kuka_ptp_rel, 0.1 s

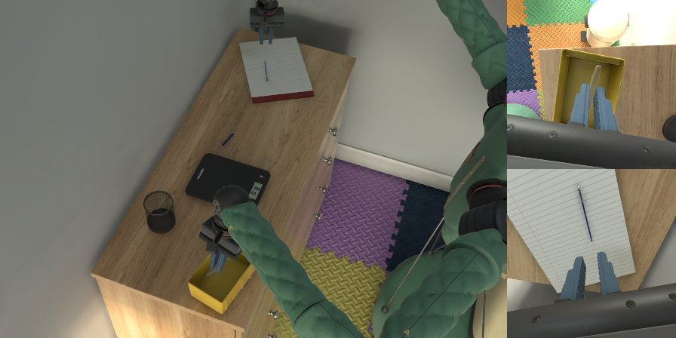R joints 116 44 -122 86 109 -79 -80, 882 -349 110, 0 -1 -100, 91 42 0, 18. L joints 126 69 -124 112 85 -93 -66, 696 516 127, 8 30 -95, 97 -26 0, 8. Torso joints 493. Camera 344 1249 1569, 21 -58 -79, -93 -36 2

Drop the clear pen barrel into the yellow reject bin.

L: PTP_REL {A1 -1.33, A2 -0.02, A3 -0.13, A4 0.19, A5 -0.87, A6 1.06, A7 0.60}
L: GRIP(0.1)
